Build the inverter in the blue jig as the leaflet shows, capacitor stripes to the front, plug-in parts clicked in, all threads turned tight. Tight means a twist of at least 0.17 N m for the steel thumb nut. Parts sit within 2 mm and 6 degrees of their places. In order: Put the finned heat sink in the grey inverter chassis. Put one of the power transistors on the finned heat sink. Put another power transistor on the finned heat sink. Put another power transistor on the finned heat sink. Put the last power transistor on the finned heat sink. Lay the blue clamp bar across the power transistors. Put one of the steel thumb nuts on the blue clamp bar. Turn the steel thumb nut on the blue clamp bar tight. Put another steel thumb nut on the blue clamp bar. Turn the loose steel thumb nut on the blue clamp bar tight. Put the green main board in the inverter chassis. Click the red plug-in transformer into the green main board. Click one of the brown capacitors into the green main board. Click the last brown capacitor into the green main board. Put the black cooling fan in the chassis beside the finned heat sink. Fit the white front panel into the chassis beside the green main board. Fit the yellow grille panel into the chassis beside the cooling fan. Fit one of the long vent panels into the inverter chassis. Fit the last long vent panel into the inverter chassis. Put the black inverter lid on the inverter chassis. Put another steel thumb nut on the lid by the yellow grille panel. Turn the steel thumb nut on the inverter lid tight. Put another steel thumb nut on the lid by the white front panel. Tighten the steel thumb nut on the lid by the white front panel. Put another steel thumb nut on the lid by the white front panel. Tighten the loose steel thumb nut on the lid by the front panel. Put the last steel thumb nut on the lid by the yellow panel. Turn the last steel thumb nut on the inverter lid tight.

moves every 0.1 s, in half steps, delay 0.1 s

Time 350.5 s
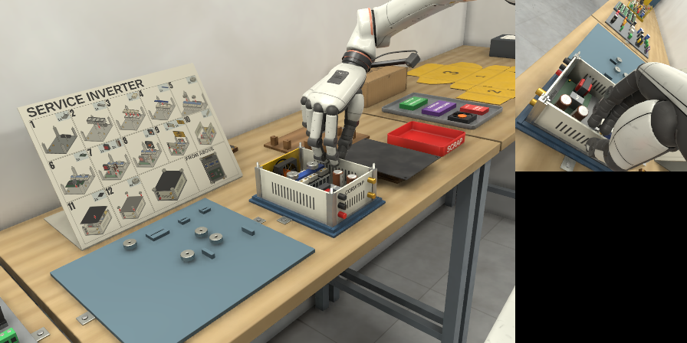C525 R537609495492599493427490433014t521549676i534584678m509584678r486556589l469557581e603516436

R524474510502560499500
R524488512502562499500l501499501
R521494508502554499500l500499501
R514498506502538499500l500499501
R509498504502522501500
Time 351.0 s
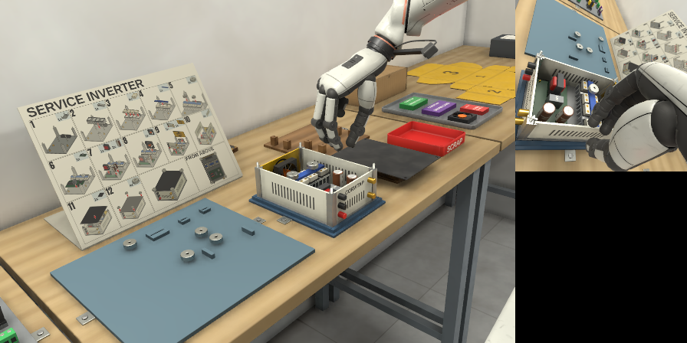C525 R542603498492600498403492475014t521549676i534584678m509584678r486557594l470556584e612508421

R504500501502510501500
R502500499502502499500
hold
hold
hold
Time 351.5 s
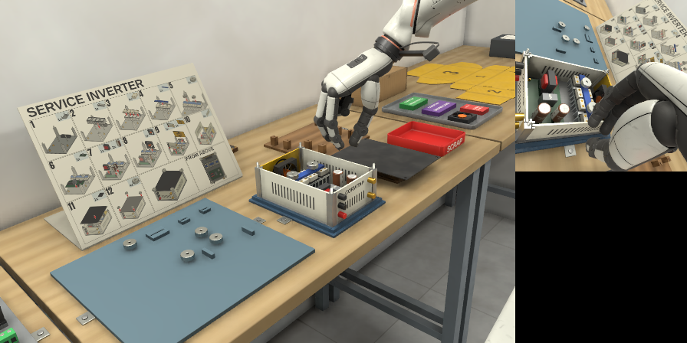C525 R544603499492600500401492485014t521549676i534584678m509584678r486557594l469556584e614507417

hold
R501498498t500497501i500506501m500501500
Rt499474504i502533501m501518502r499500508l501500502
Rt497443500i502569491m500554498r497515539l501501524
Rt498419485i498584475m498578485r494563563l495530558
Rt498428474i497566470m496576473r494614545l488591554
Rt500453474i494535477m497545476r496611511l484620509
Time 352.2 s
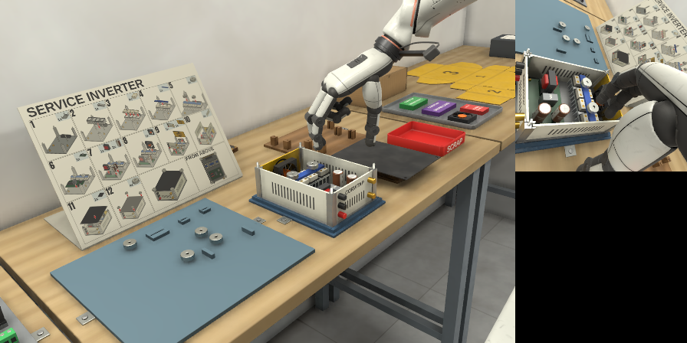C525 R544603499492600500401492485124t519496678i536649671m509634677r483571634l470556612e614507417

Rt502478482i496514489r502569486l489589480
Rm499510491l498540470
Rt502496495r502508495l501511487
Rl501506492
R504496501500512500500t500505503i500493507m500494508r500496505l504492509
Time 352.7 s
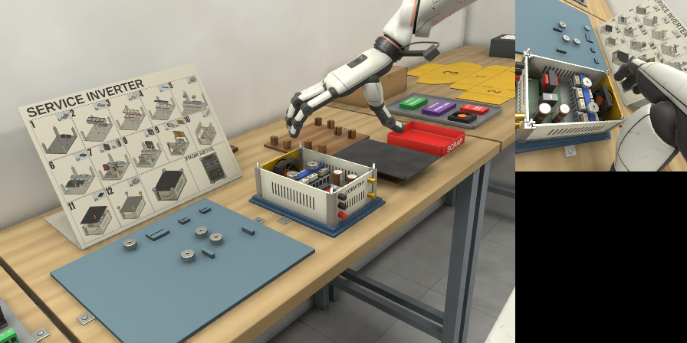C525 R544603499492600500401492485136t521448650i530685648m506684649r482683645l456677620e614507417

R512492507500534500500t501510508i500488512m500488512r500489512
R519490509501552498500t500512511i500487513m500488512r500488512l503490512
R524494510501562498500t500512510i500487511m500488511r500488511l502491509
R524498512502564499500t500510507i500487511m500489510r500487510l501489510
R522502512504562499500t500510507i500494505m500489509r500489509l501494506
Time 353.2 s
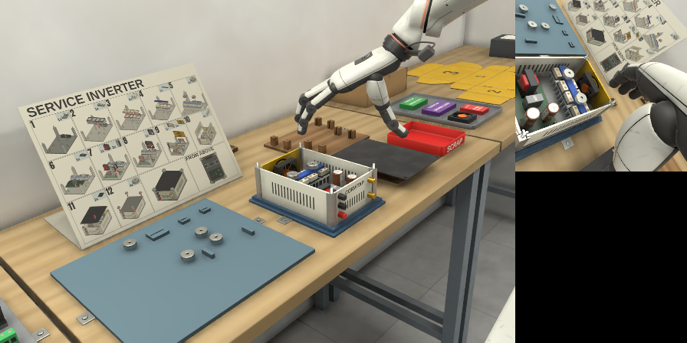C525 R547602501494600502402494521136t521459660i530671661m505672662r482673657l460667631e617504407

R520504511503558497500i500495504m500495504r500495504l500496504
R519502509501548498500t500505503i500496502m500497502r500497502
R517502510501542498500t500503501
R515504508501540498500t500500501i500499501
R512502507503538497500t500496498i500497502m500498501
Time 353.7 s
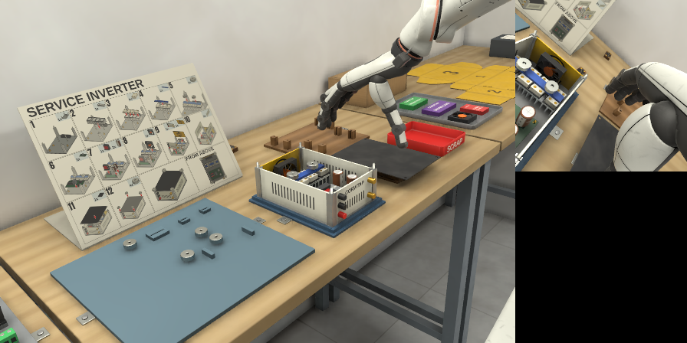C525 R553604505498600504425496566136t521471667i529661669m505662670r482662665l460658638e621503396

R512502507503534497500t500498499i501500500m500499500
R510502507502532499500t500502500
R511504509499534498500t501503501i500501499m500501500
R513506509499534498500
R513506509501536498500t500501500
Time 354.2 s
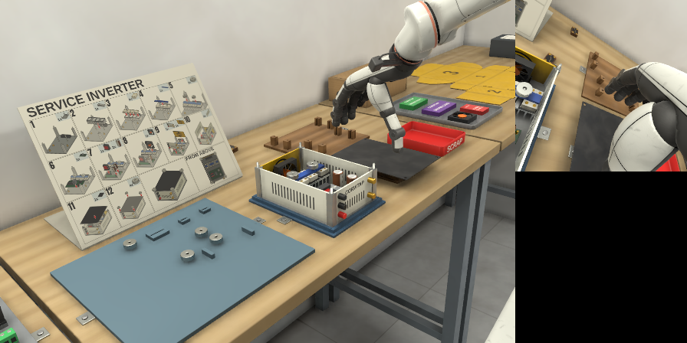C525 R556605507500600504452496588136t521471667i530660669m505661671r482662665l460659638e622503393

R512504507501536498500
R513504509499538498500
R518508513499548496500
R523510514499558496500
R523510516499564498500
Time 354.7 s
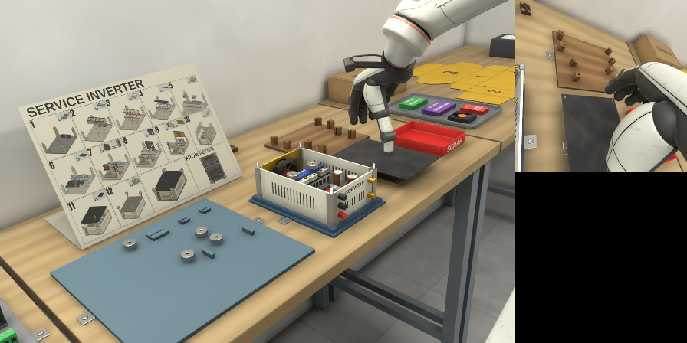C525 R560606510503600503489498599136t521473668i530660669m505662671r482662665l460659638e620503396

R524512518499566496500
R524516520499568496500
R526518518497568497500
R523518514498558499500
R518516512498548499500
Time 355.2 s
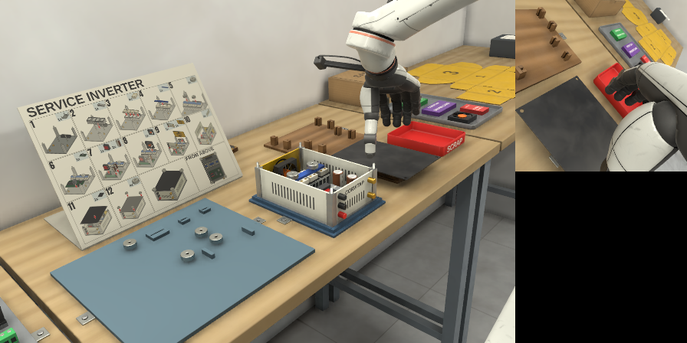C525 R567610514505600499550499587136t521473668i530660669m505661671r482662665l460659638e610505408

R514514506499534498500
R509512504499518498500
R504508501499508498500
hold
hold
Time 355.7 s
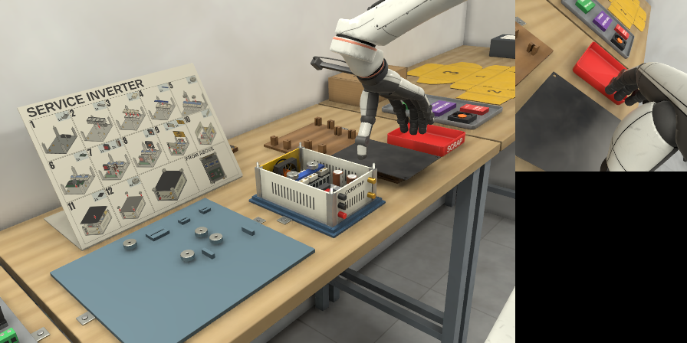C525 R570614516505600497572499569136t521473668i530660669m505661671r482662665l460659638e604508416

R496520514
R491542527
R493550525
R496540514
R499528504
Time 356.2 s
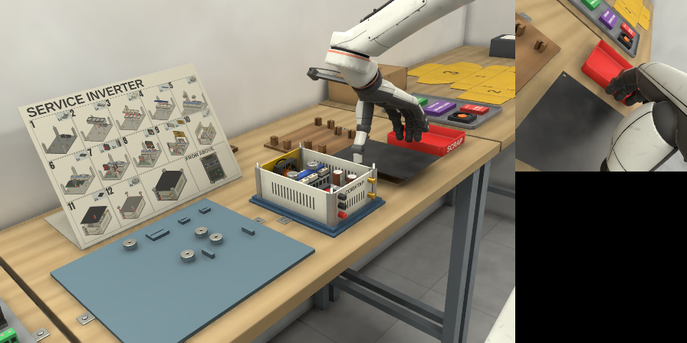C525 R568621520505600496572499569136t521473668i530660669m505661671r482662665l460659638e600511422

R502518499
R502508499
R502500499
hold
hold
Rt500502502i500499501m500497502r500498502l500498502
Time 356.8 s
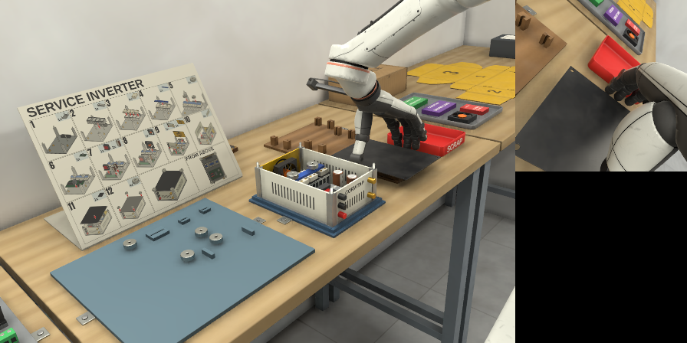C525 R568626521505600497572499569136t521473668i530660669m505661671r482662665l460659638e599512424

Rt500504504i500496503m500494504r500496503l500496503
Rt500504503r500496503l500495503
Rt500504503i500495503r500496503l500496503
Rt500504501i500498501m500498500
Rt500502501i500498501m500499500
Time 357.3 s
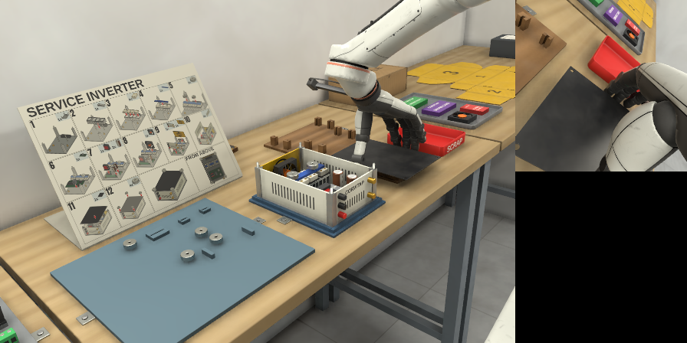C525 R568626521505600497572499569136t521477671i529656673m505656675r482657669l460654641e599512424

hold
hold
Rt501500500
hold
R502500499
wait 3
Rt500506503i500496503m500495503r500494503l500492505
Rt500511505i500491505m500490504
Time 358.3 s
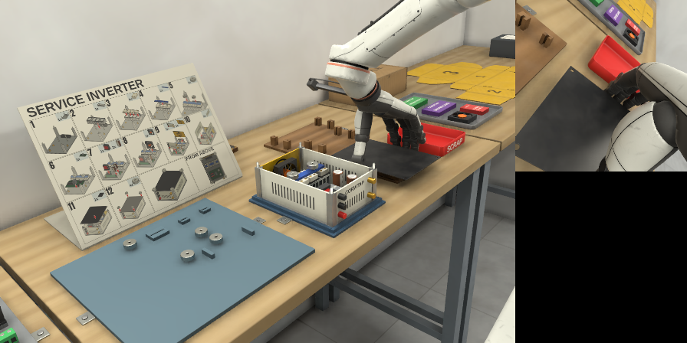C525 R568626521505600497572499569136t522478672i529654673m505655675r482656670l460653642e599512424

Rt500503501i500500499m500501500l500496502
Rt500507501i500496500m500503498
Rt501514503i500495501m500503498r500498500
Rt500514503i500494502m500498500
R502486499t500513503i500492503m500496501r500496501l500500501
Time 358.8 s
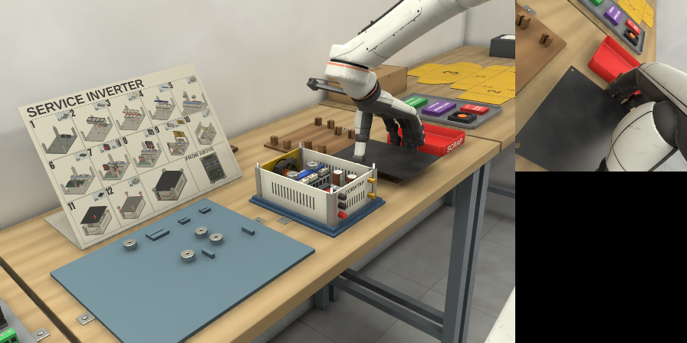C525 R568626521505600497572499569136t522482673i530654674m506653675r482652672l460647645e599512424

R502464499i500490504r500496501
R494440493i500489504
R485424484r501495501
R469426473t498511502
R453436459
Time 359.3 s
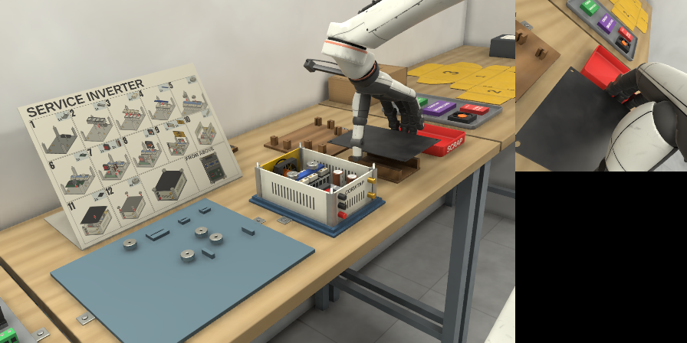C525 R566613519505600497572498569136t522483674i530655674m506651676r482652672l460647646e601510420

R440450451
R434462444
R431472441
R431480441499498502500
R428488439
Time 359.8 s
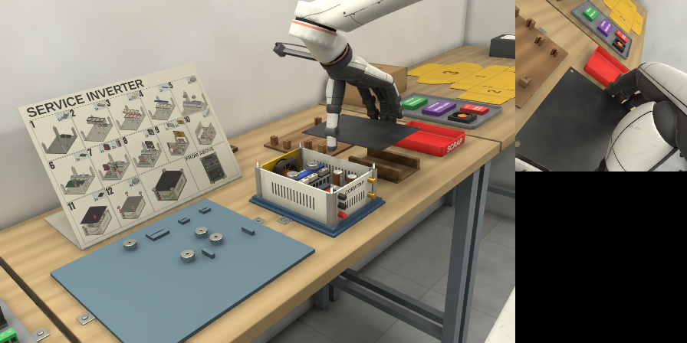C525 R549602505505600498572498569136t522484674i530655674m506651676r482652671l460647646e599509414

R428494439499500502500
R428500439
R431506441
R437510447t497510502
R448518457
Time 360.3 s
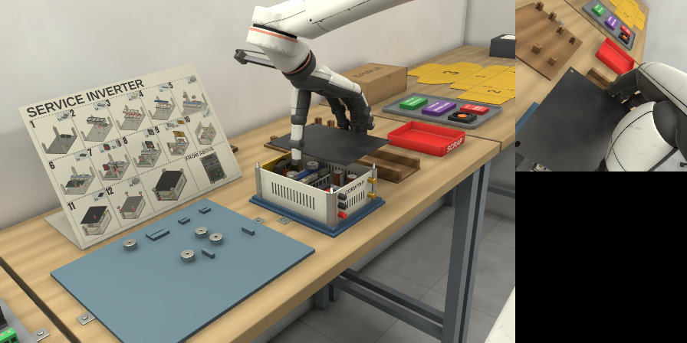C525 R529602489505600498572498569136t522484674i530655674m506651676r482652671l460647646e592510412

R467520472
R488520489
R502512499
R504504501
hold
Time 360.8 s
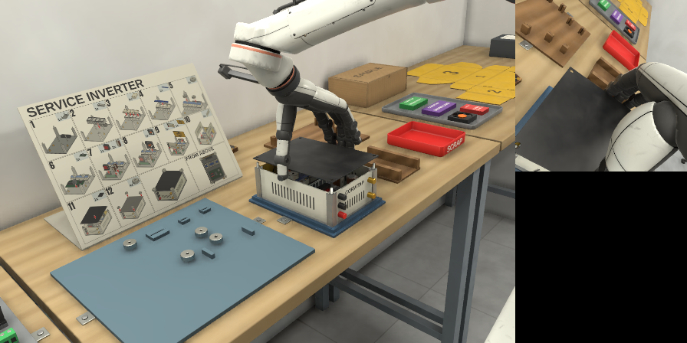C525 R523607484504600498572498569136t521483674i530655674m506651676r482652671l460647646e587512412

hold
hold
R502500499503500503500t499510502m501498500
R504500499506500505500
R504502499
R502502499
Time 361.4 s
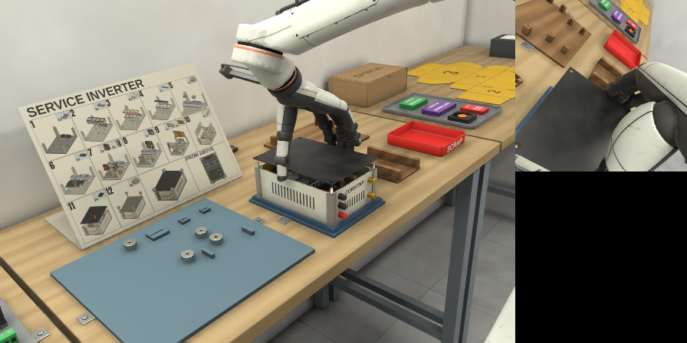C525 R523607484502600499572499569136t521483674i530655674m506651676r482652671l460647646e588512411

R502506499
R504504499
R504506499
R502508499
R502506501
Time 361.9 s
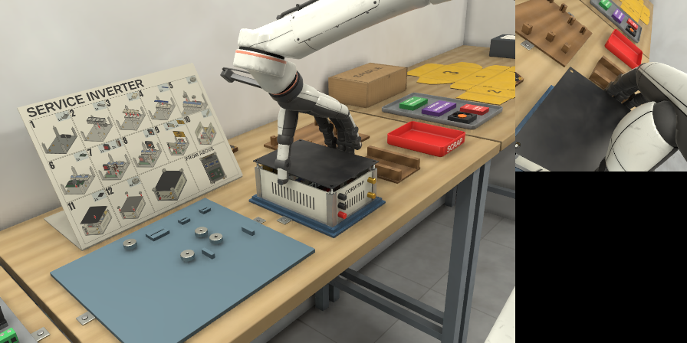C525 R523609484502600500572499569136t521483674i530655674m506651676r482652671l460647646e588512411

hold
Rt499509502i499488503r500495502
hold
hold
R502502499i500490503m499499500r500494502
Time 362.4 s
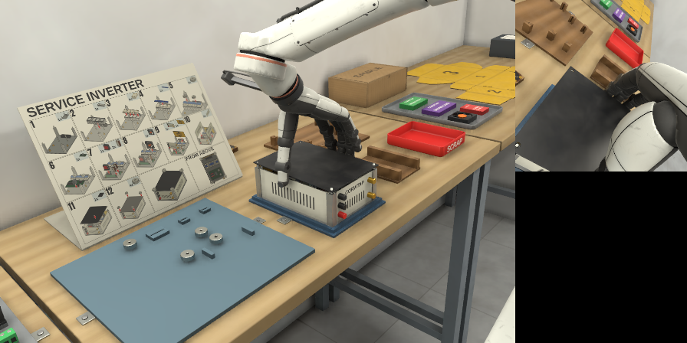C525 R523610485502600500572499569136t521483674i529653674m506650676r482652672l460647646e587512411

R502508499
R504508499
R504506499
hold
hold
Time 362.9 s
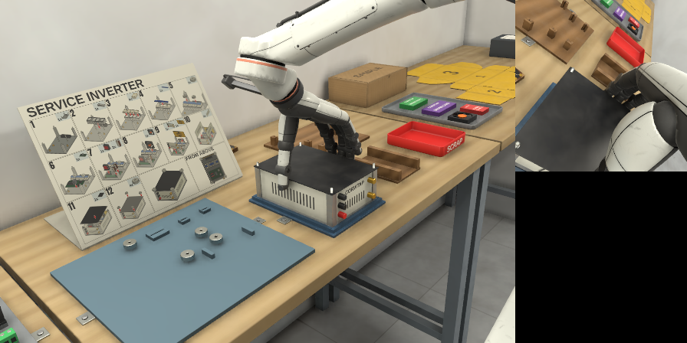C525 R523612484502600500572499569136t522482674i530653674m505650676r482651672l460647646e587512412

hold
R502500499t500507502i500493503r500495501
Rt500502501i500498501r500498500
Rt500499500i500500499m500501500r500501500
Rt500500499i500501499m500502499r500502499l500502499
Rt500500499i500502498m500503498r500503499l500503498
R502498499t500499499i500503499m500503498r500503498l500503498
Rt500492495i500506496m500506496r500507496l500506496
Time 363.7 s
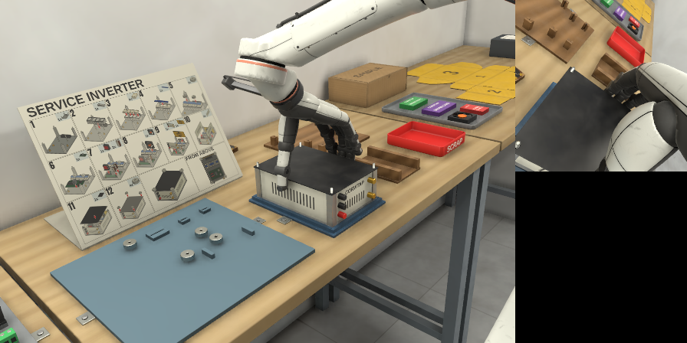C525 R523613484502600500572499569136t522480673i530655673m505652675r482653672l460649645e587513412

Rt498490494i500509494m500510495r500509493l500511492
Rt497492495i500506496m500509495r500509493l501509494
Rm500506497l500506495
R502494499t501498499m500503499l499506495
R499472498501496502500l499505496
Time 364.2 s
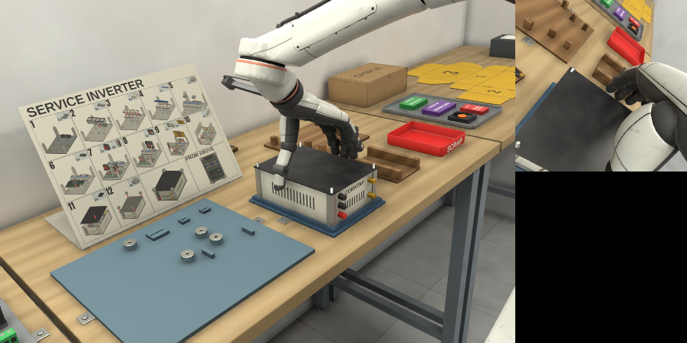C525 R523613484502600500572498569136t519470667i530664667m505663669r482664664l461657639e587512412

R494450493501488502500
R483448484500470500500
R471462477500452500500
R466480475500450500500
R473492479500456500500
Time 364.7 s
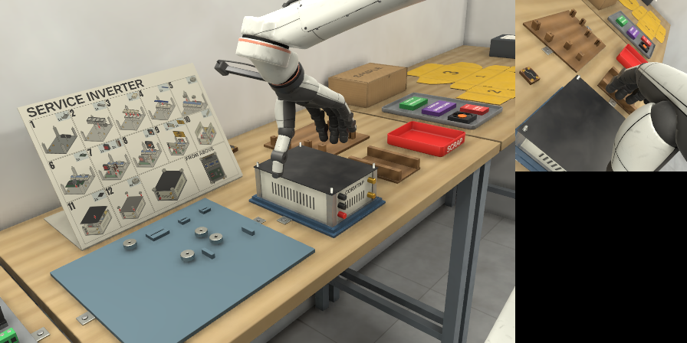C525 R519603482502600500555499584136t521469666i530663668m505664669r482665663l460662635e593509407

R482500487500470500500
R491500490501484502500
R496500495499494502500
hold
R502500501
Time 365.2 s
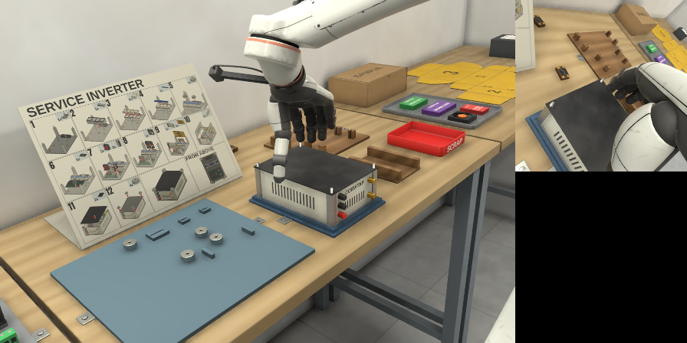C525 R514602478502600500532499595136t521469666i530663668m505664669r482665663l460662635e597507404

hold
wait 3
R504498501
hold
hold
hold
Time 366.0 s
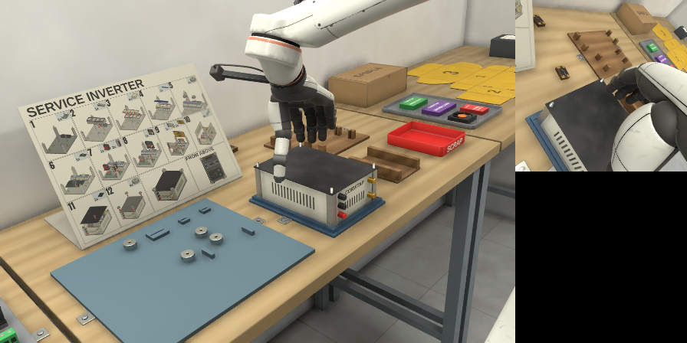C525 R514603478501600500533500595136t521469666i530663668m505664669r482665663l460662635e597507404

Rm500498500
Rt500503502i497496503m500476503r500488504l500498502
Rt501509506i494491506m501427487r500441501l501474513
Rt504513508i493486508m503408455r502401466l507419508
Rt504514508i495488506m503428438r503413438l510399469
Rt500509504m503469457r503453434l507427439
Rt497504501m501493483r501489466l504472446
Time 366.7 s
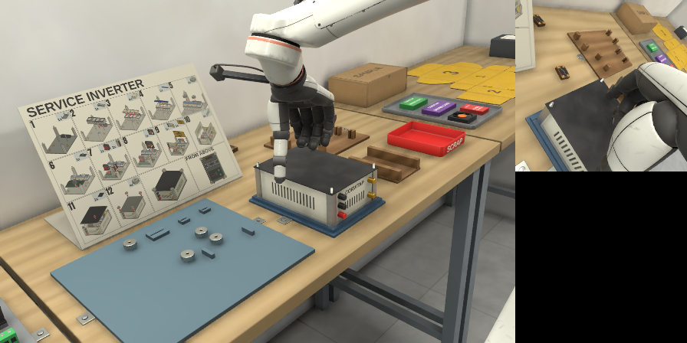C525 R514603478501600500533500594109t524481674i523651675m508570629r484568634l466583643e597507404

Rm500498492r501498486l501497477
Rm500499493r501500494l501500496
R494494495500488500500t500509502i500495502l501501494
R482482487500468500500t500515502i499489502
R470480475501452502500i499489502
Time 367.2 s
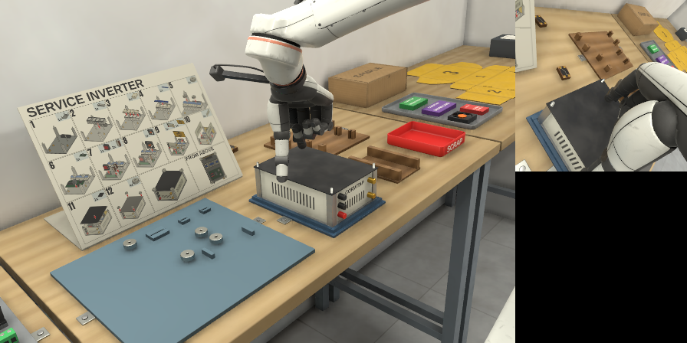C525 R513602478502600500529500596098t521486675i522648677m509562606r486558595l470555589e598507404

R460488470501440502500i500491500
R456500469501434502500i500497498
R455504467499432502500t500498499
R455506467499432502500t500487498i500496499
R456510469499432502500t500488499i500490500
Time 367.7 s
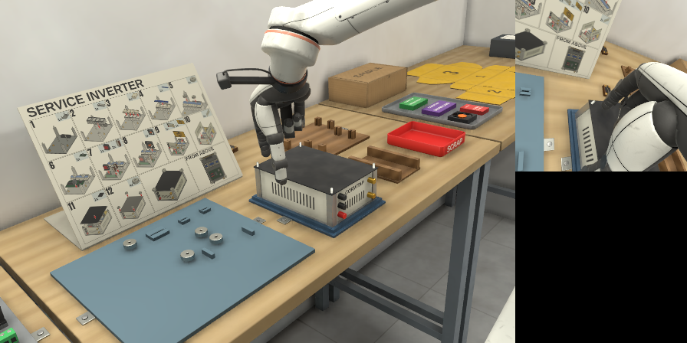C525 R502601470502600500474500597075t521500677i521631678m509562606r486557594l470556584e605505400

R458512470499436504500i500489500
R463514471499442504500i500490500
R466514475497446503500i500490498
R467514478497450503500i500489492
R469514480499454504500i500488485
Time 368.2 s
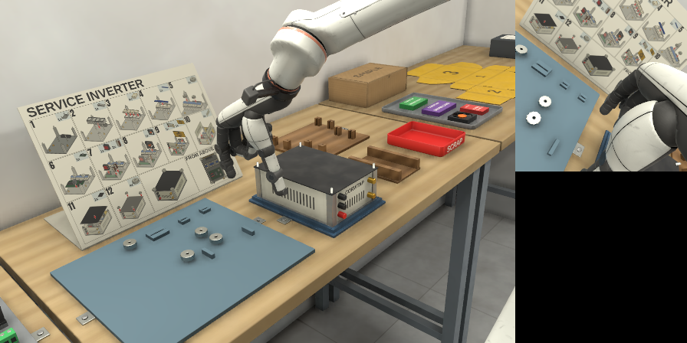C525 R490605462502600500425502566080t521488676i521617678m509562606r486557594l470556584e605505401

R471516479499456502500i502488481
R471520479497456503500i502490486
R471524479497456503500t500502500i500501501
R472526481497456503500t500509502i499500504m500500498r500500498l500500499
R472532481497460503500t500505500i500498498m501500500r499500500l500499500
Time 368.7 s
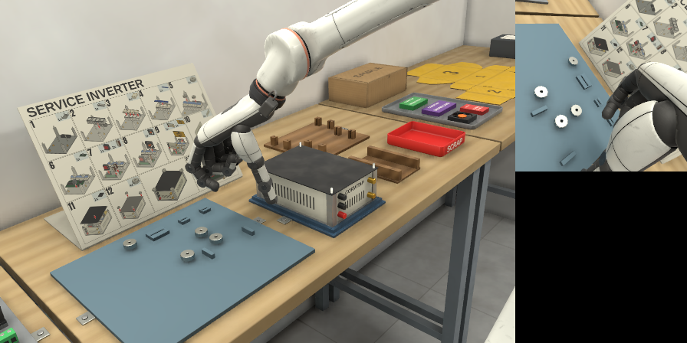C525 R482611456502600500404502527071t521489676i523600658m509562606r486557594l470556584e598507406

R477540484499464502500t500508500i501497494m500500501
R487532489499478502500t500508499m500500501r500500501l500500501
R496520495t500510500i501498499
R501508498t500510500i501496500
R502502499498500501500t500511500
